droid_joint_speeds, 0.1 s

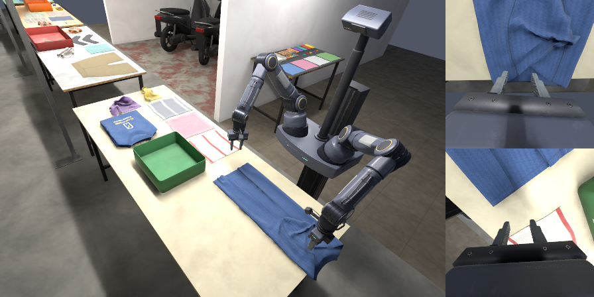R joints 1 39 -2 103 -30 41 -45, 466 -222 125, 0 0 -100, 91 -41 0, 43. L joints 38 49 19 77 -41 54 -91, 515 430 81, 0 0 -100, -100 0 0, 50. Torso joints 586. Base. Camera 1211 612 1045, -47 -61 -64, -83 56 8

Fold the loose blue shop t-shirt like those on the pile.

[-0.07, 0.10, 0.05, -0.14, -0.02, 0.04, -0.05, 0.61, 0.00, -0.01, 0.00, 0.02, 0.00, -0.01, 0.01, 0.55, 0.000, -0.021, 0.015, -0.14]
